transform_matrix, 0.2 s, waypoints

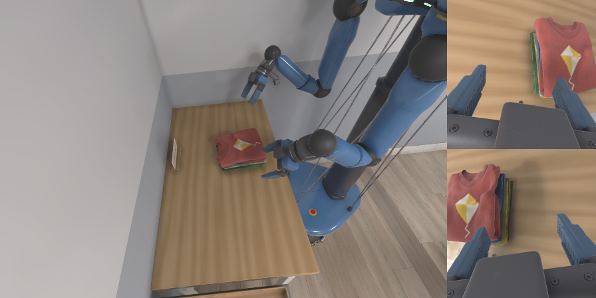R 463 -188 192, 55 33 -76, 19 -94 -28, 94. L 469 214 195, 55 -34 -76, -21 -94 27, 94. Base. Camera 636 656 815, -2 -65 -76, -99 11 -6
right matrix: 0.810 0.189 0.555 0.463 -0.009 -0.943 0.334 -0.188 0.586 -0.276 -0.762 0.192; gripper: 0.094
left matrix: 0.805 -0.211 0.554 0.469 -0.008 -0.939 -0.345 0.214 0.593 0.273 -0.757 0.195; gripper: 0.094
base: 0.000 0.000 0.000

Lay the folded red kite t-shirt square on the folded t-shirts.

right matrix: 0.813 0.188 0.551 0.465 -0.009 -0.942 0.335 -0.188 0.582 -0.278 -0.764 0.191
left matrix: 0.808 -0.210 0.551 0.471 -0.008 -0.938 -0.346 0.214 0.589 0.275 -0.760 0.194
